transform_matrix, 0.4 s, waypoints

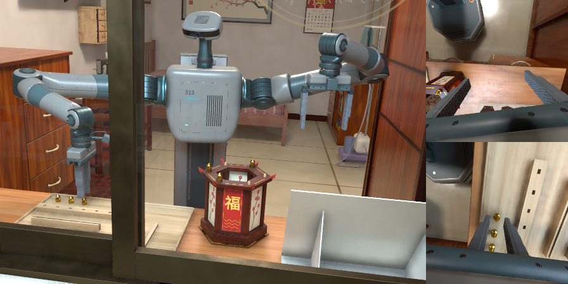R 414 -412 52, 0 0 -100, 98 -19 0, 32. L 462 377 322, 0 0 -100, 0 100 0, 128. Base. Camera 1818 -69 655, -96 6 -28, 5 100 4
right matrix: 0.195 0.981 -0.001 0.414 0.981 -0.195 -0.001 -0.412 -0.001 -0.001 -1.000 0.052; gripper: 0.032
left matrix: -1.000 0.000 -0.002 0.462 0.000 1.000 0.001 0.377 0.002 0.001 -1.000 0.322; gripper: 0.128
base: 0.000 0.000 0.000

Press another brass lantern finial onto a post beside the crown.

right matrix: 0.189 0.982 0.002 0.414 0.982 -0.189 0.000 -0.411 0.000 0.002 -1.000 0.032
left matrix: -1.000 0.000 -0.002 0.462 0.000 1.000 0.002 0.377 0.002 0.002 -1.000 0.322
base: 0.001 0.000 0.000
